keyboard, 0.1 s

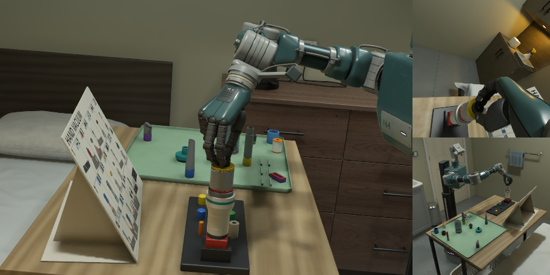R 63 380 1069, 0 100 -1, -59 0 -80, 18, tips 11 32 124, 24 64 125, 6 64 125, -10 43 56, -22 42 51. Base. Camera 615, 2 31 95, 100 -7 0

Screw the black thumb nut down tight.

> x15 thumb 1 0 0 index 0 -1 -1
